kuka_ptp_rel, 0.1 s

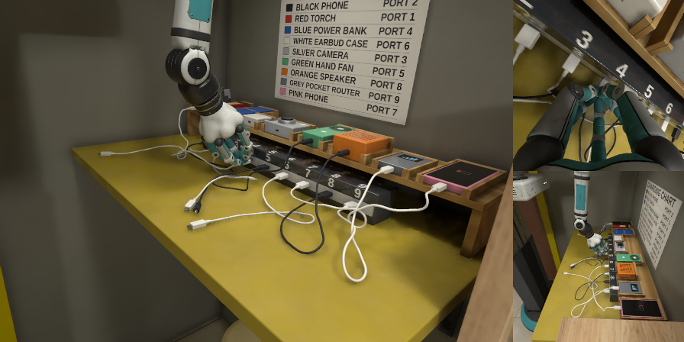R joints 6 70 117 -5 -40 105, 531 -37 39, 55 0 -84, -24 -96 -16, 7, tips 0 -11 147, 8 -2 144, 6 9 146, -6 10 146, -10 -4 146. Torso joints 964. Base. Camera 27 -681 300, 62 71 -34, 77 -64 5

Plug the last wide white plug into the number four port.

PTP_REL {A1 0.14, A2 0.15, A3 0.08, A4 -0.27, A5 -0.77, A6 0.15}
GRIP(0.0)
